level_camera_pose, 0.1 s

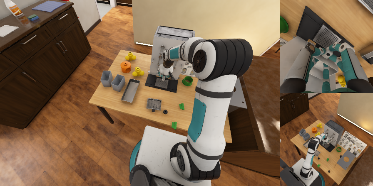R 202 672 587, 6 98 18, -84 -5 54, 19, tips 0 -16 144, 25 -8 146, 9 12 142, -13 17 144, -21 -7 145. Base. Head 16 58. Camera 816, 0 85 53, 100 0 0
R550668397506598518416495554019t500500500i500500500m500500500r500500500l500500500 B500500500 E500500

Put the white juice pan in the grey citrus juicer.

R551669397506598518416495554005t501514492i466512475m488480484r519487488l524501487
